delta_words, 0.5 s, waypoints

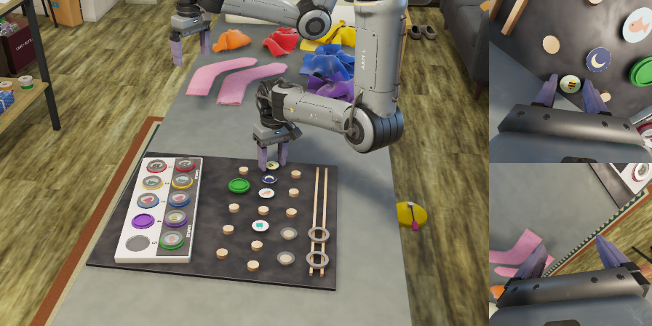R -157 622 1484, 0 100 0, -69 0 -73, 94. L 68 830 1242, 0 100 0, -90 0 -44, 49. Base. Camera 859, 0 56 83, 100 1 0

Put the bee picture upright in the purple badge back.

L right 0 close 21 B500500500
